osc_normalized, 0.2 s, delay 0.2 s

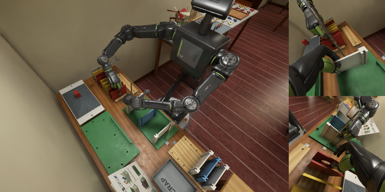R 505 -269 149, -1 2 -100, 0 100 2, 26, tips 15 26 124, 24 67 126, 7 67 125, -10 41 65, -21 39 59. L 495 -97 119, -19 -6 -98, -8 100 -4, 1, tips 15 -38 124, 23 -53 126, 7 -54 125, -10 -43 56, -22 -42 51. Base. Camera 779 336 939, -39 -42 -82, -76 64 4

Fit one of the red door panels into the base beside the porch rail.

[-0.001, 0.003, -0.102, 0.000, 0.000, 0.000, 0.64, 0.001, 0.006, 0.000, 0.000, -0.019, 0.000, 0.000, -0.019, 0.000, 0.000, 0.000, 0.000, -0.001, -0.004, 0.010, 0.000, 0.000, 0.000, 0.000, 0.000, 0.000, 0.99, 0.000, 0.000, 0.000, 0.000, 0.000, 0.000, 0.000, 0.000, 0.000, 0.000, 0.000, 0.000, 0.000, 0.000, 0.000, 0.000, 0.000, 0.000]
